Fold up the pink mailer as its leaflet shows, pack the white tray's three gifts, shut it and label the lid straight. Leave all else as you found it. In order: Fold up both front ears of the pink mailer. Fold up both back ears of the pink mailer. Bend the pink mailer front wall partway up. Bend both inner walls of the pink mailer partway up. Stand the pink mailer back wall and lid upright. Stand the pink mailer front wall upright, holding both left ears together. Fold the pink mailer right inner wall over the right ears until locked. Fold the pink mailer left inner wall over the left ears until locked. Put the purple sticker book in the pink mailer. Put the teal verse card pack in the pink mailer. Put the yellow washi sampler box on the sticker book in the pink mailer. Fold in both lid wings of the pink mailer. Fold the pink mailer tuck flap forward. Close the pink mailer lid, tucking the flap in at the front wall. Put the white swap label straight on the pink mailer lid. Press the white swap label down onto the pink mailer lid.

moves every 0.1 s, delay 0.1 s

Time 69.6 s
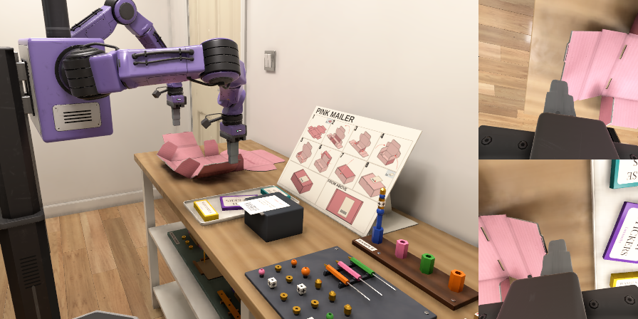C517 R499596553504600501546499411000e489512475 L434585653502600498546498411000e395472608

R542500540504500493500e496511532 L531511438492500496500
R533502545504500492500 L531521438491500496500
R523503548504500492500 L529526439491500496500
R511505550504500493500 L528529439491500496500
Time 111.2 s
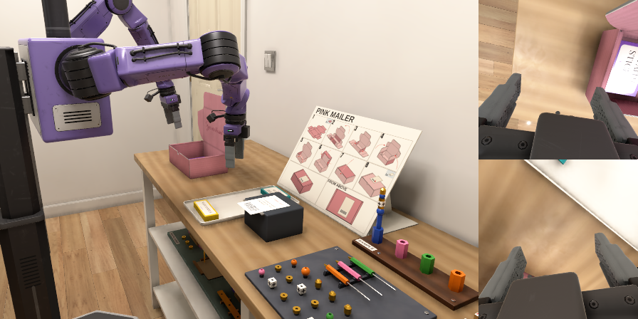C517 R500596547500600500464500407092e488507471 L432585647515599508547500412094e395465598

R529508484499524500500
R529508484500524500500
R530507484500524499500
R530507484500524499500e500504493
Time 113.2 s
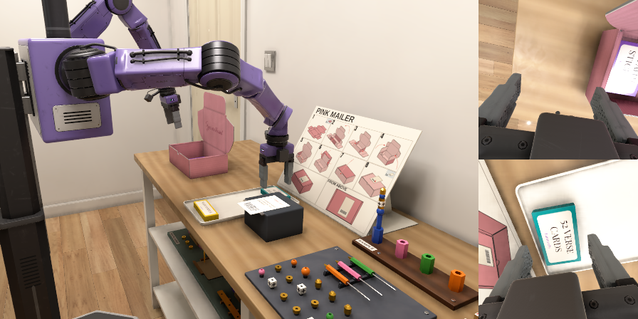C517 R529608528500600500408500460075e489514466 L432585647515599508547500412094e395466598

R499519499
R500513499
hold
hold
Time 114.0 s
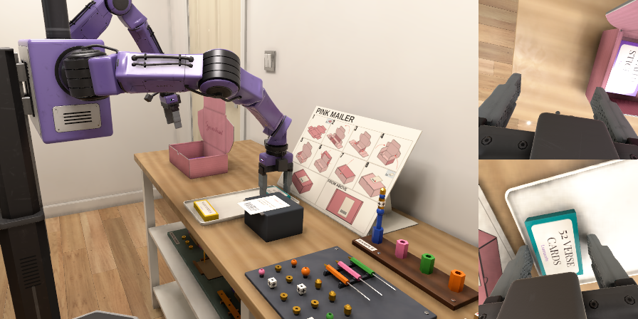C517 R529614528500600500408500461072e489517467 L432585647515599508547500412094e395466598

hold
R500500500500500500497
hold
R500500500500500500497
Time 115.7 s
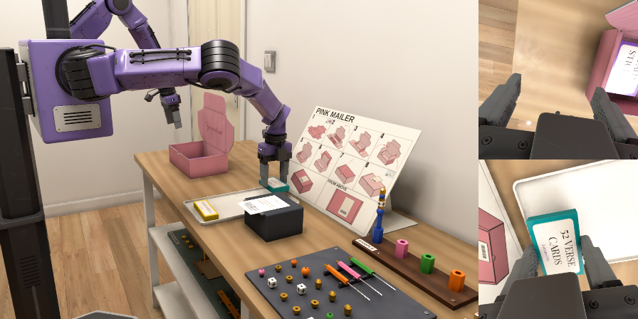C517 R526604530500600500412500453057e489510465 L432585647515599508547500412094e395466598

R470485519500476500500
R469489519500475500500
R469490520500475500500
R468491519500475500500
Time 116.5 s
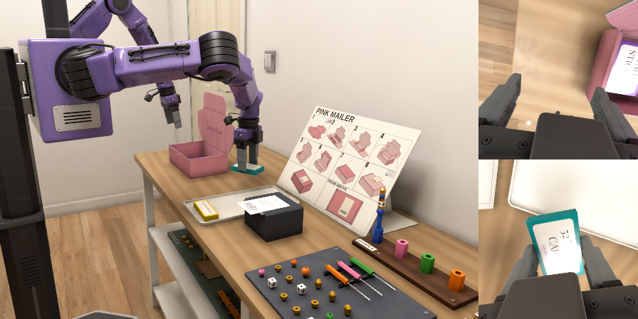C517 R505596543500600500452500412057e488507468 L432585647515599508547500412094e395466598

R469491519500475500500e500499512
R468491520500475500500
R468491521500475500500
R468491523500475500500
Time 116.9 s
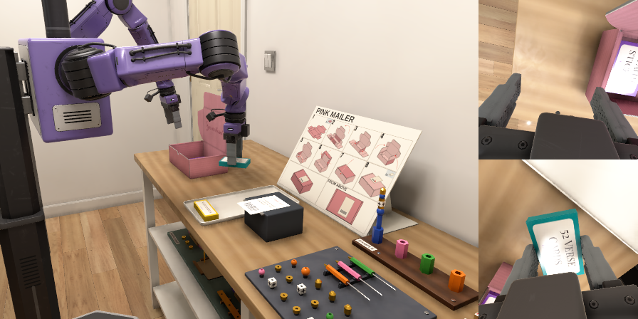C517 R494593550500600500480500402057e488506472 L432585647515599508547500412094e395465598

R469492526500475501500e498500522
R469493531500475501500e497503528
R469495537500475500500e495504535
R469496546500476500500e492507543
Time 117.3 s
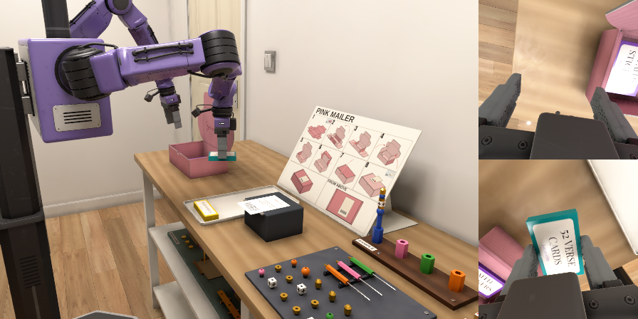C517 R484591560500600500509500400057e487506481 L432585647515599508547500412094e395466598

R469497555500476500500e487510553
R470499561500476500500e482512557
R470501564501476500500e477515559
R470504562501481500500e473517556
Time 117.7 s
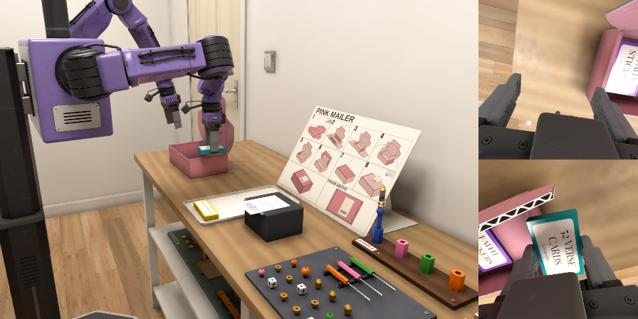C517 R474590579500600499537499407057e482510500 L432585647515599508547500412094e395465598

R472508555501488500500e471518551
R480507537501494500500e479514533
R490505519e488507518
R498501506e497502504
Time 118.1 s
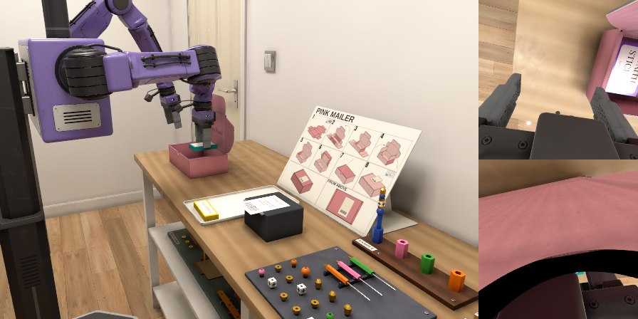C517 R466592594500600499547500412057e474515513 L432585647515599508547500412094e395465598

hold
hold
hold
R500517500
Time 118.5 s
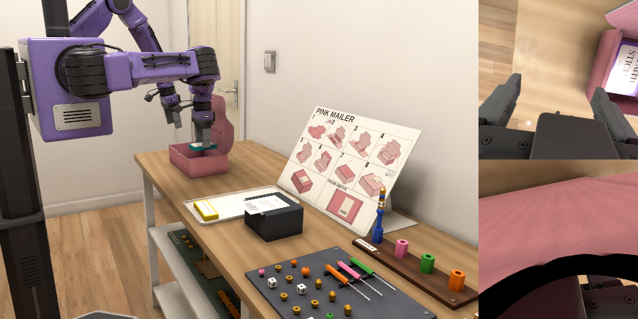C517 R467593594500600500547500412057e474515513 L432585647515599508547500412094e395465598

R501534500
R501548500e494528507
R501550500e493530506
R500543500e493527506
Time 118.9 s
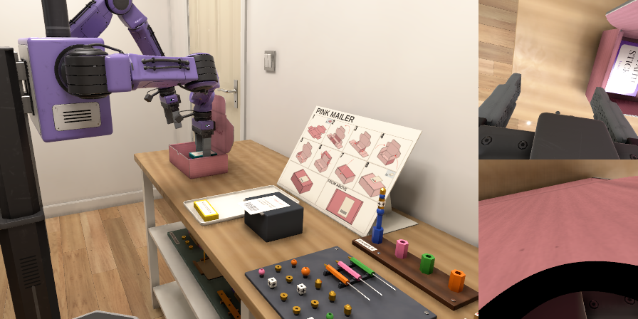C517 R467606594499600500547500412057e472522515 L432585647515599508547500412094e395465598

R500532499e495519503
R499519499
hold
hold
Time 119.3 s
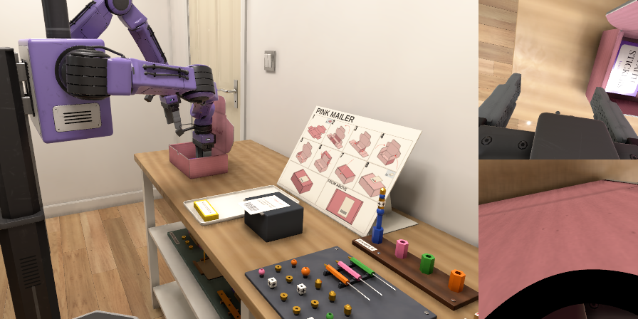C517 R467614594500600500547500412057e471527516 L432585647515599508547500412094e395466598

hold
R500500500500500499508
hold
R500496500
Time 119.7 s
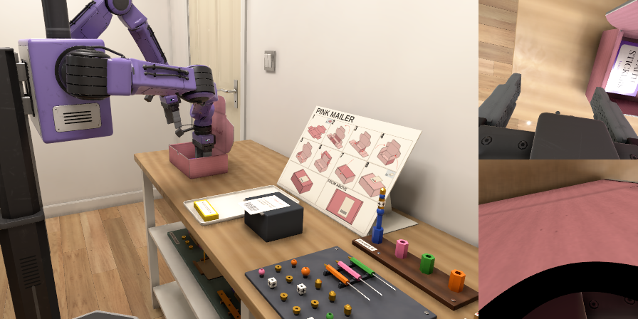C517 R467614594500600500547500412065e471527516 L432585647515599508547500412094e395466598

R500477500
R501454499e509473493
R502438497500501501500e512465489
R504435491499503502500e513463483
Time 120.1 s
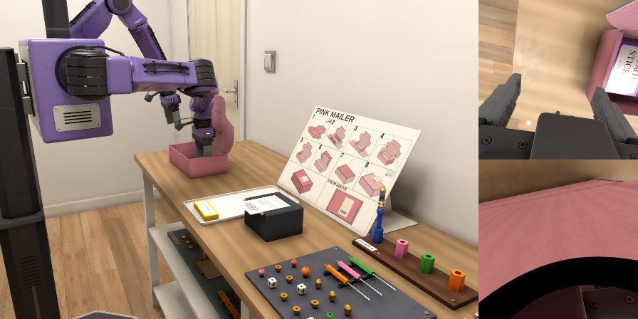C517 R467605594501600500547500412065e472523515 L432585647515599508547500412094e395466598

R512450474498508505500e520471470
R520468456497513508500e526478456
R527482442497517510500e529484445
R529488437497519511500e527489439
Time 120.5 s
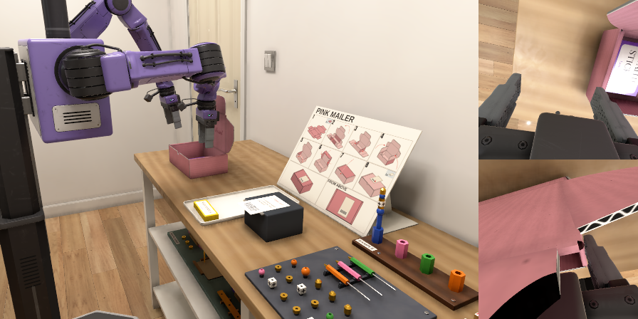C517 R472589582494600499535501406065e481511502 L432585647515599508547500412094e395466598

R529491435496521510500e522491439
R526494436496522509500e517493440
R520498441495523505500e511492445
R513501446495523502500e506490452
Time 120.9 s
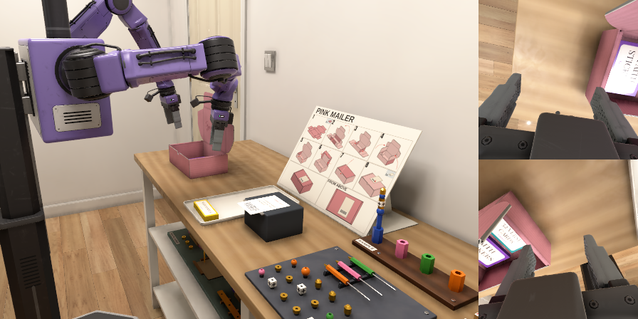C517 R481586561483599499511501401065e487508481 L432585647515599508547500412094e395466598

R506505452494523498500e503491460
R502507457494523495500
R498510461494523493500
R496511464494523491500
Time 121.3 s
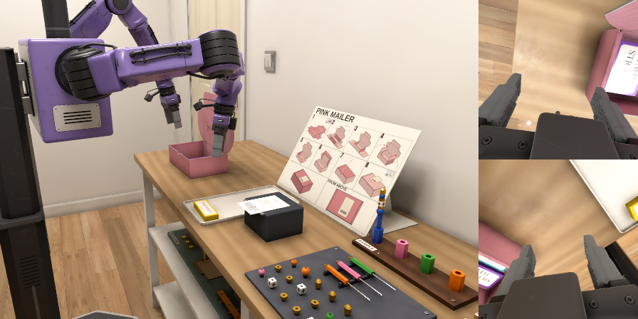C517 R483588547486599497488495401065e488506471 L432585647515599508547500412094e395465598

R495511465494523491500
R494510466494522491500e497491484
R494510466494522491500e497492485
R494511466494522491500e497493488
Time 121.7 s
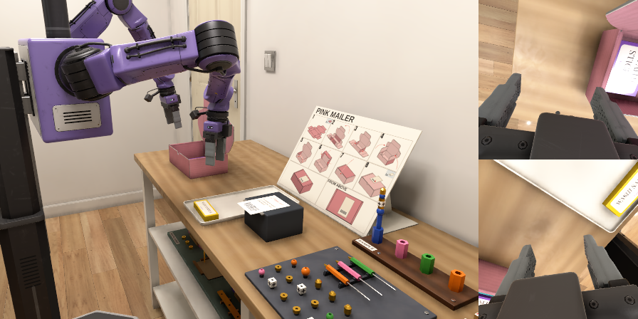C517 R481592534496600492458492410065e487501463 L432585647515599508547500412094e395466598

R494511466494522490500e497492490
R494510466493522490500e497491493
R493510467493521491500e496485498
R491510469494520492500e486454526
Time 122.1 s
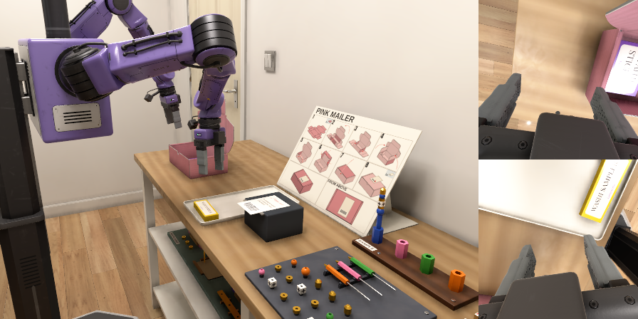C517 R479596523505599485436492424065e486498460 L432585647515599508547500412094e395466598

R491511468494520492500e468423560
R494509465494522491500e448413587
R498508463493523489500e436429595
R499508463494523489500e435456589
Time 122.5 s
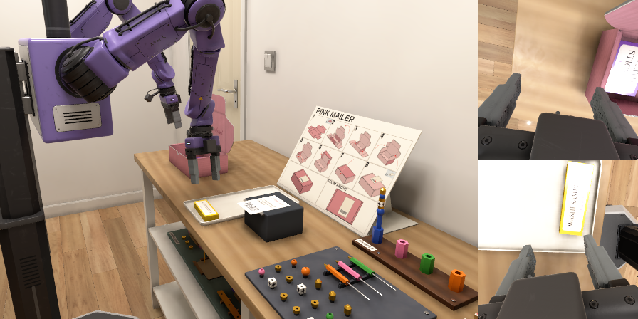C517 R475600512509597476419494442065e473474484 L432585647515599508547500412094e395466598

R502513462495520490500e447483576
R504519462496516492500e463502561
R505516472497510495500e479509540
R503510485499505498500e490508521
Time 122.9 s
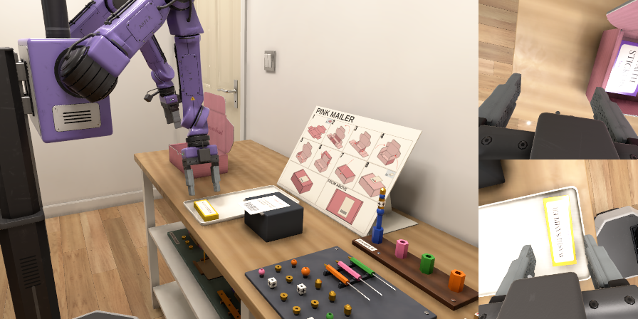C517 R476605500513594469408500460065e458471506 L432585647515599508547500412094e395466598

Re496503508
hold
R499500500
hold
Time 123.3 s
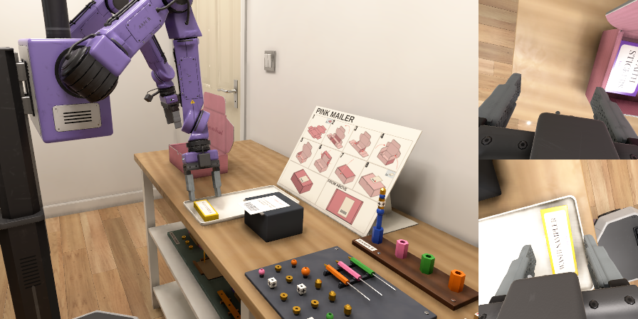C517 R477606499513594469408500462065e457471508 L432585647515599508547500412094e395466598

R499504500500500500491
R498512499
R498518498
R499520498
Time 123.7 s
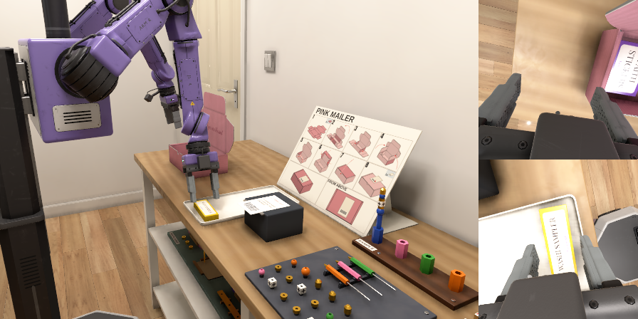C517 R476609498513594469408500462056e457474511 L432585647515599508547500412094e395466598

R499517499
hold
hold
R500501500
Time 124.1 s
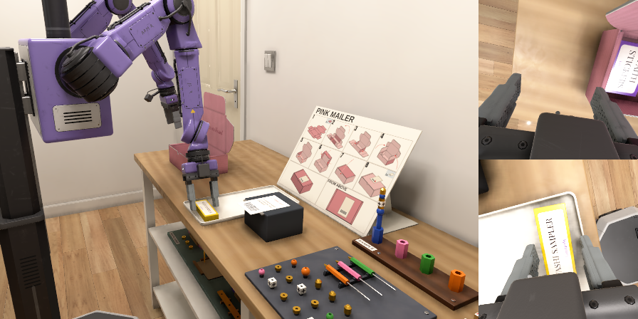C517 R476613498513594469408500462056e457478515 L432585647515599508547500412094e395466598

hold
hold
R500500500500500500497
hold
R500500500500500500497
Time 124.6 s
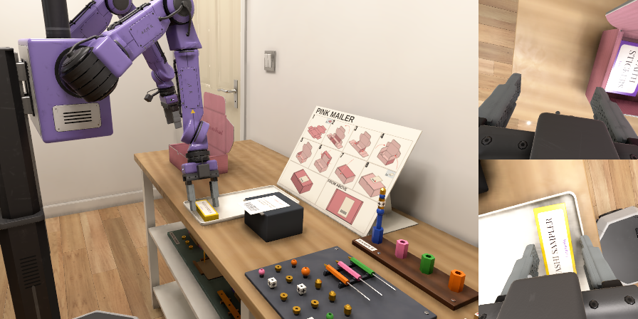C517 R476613498513594469408500462053e457478515 L432585647515599508547500412094e395466598

hold
R500500500500500500497
hold
R500500500500500500497
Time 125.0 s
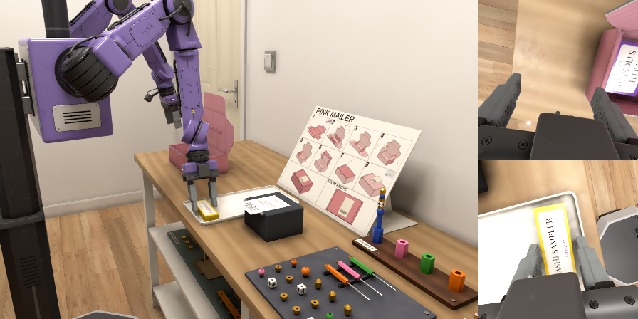C517 R476613498513594469408500462047e457478515 L432585647515599508547500412094e395466598

hold
R500500499500500500497
hold
R500500500500500500497
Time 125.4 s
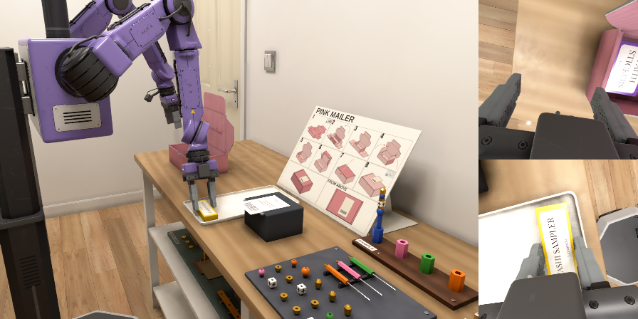C517 R476613498513594469408500462041e457478515 L432585647515599508547500412094e395466598

hold
R500500500500500500497
hold
R500492500e497493496
R500476501500499500500e492478486
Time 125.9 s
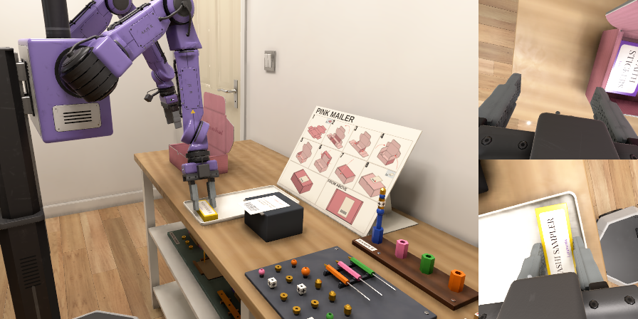C517 R476613498513594469408500462039e456478515 L432585647515599508547500412094e395466598

R501464506501496502500e489467476
R502463517502490504500e493466470
R504470526504484507500e501474468
R505480533505480509500e511484468
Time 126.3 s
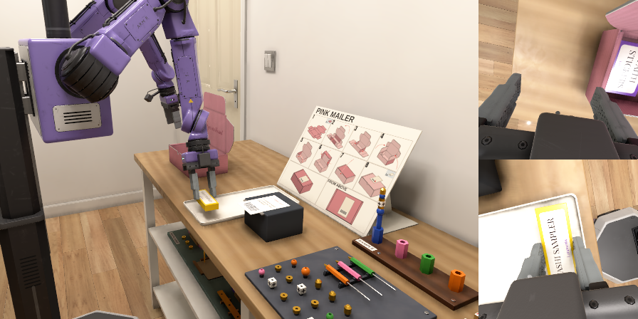C517 R476603501513595471410499455039e454468507 L432585647515599508547500412094e395465598

R507486536505479510500e518493467
R506489537505479510500e522499467
R506489536506479509500e523502468
R505488536506479509500
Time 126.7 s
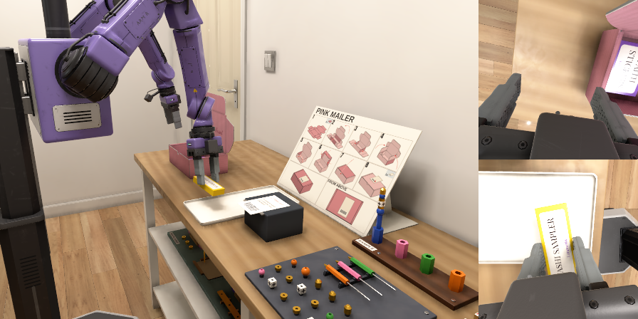C517 R479597513508597479424492435039e460466496 L432585647515599508547500412094e395466598

R505489535506478509500
R505489536506478510500
R505489536506479510500
R505489536506479509500
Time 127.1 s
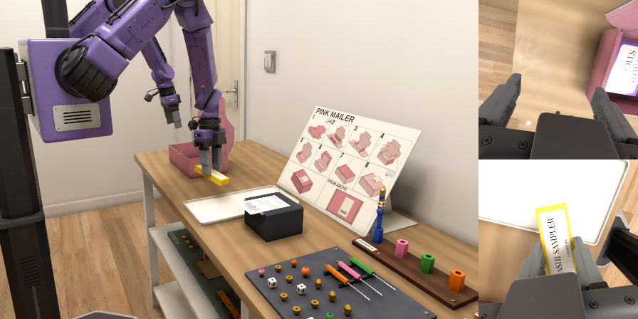C517 R480594525502599487444490417039e468469487 L432585647515599508547500412094e395466598

R505488535506479509500
R505488535506479509500e520521487
R504488535506479509500
R504489535506479509500
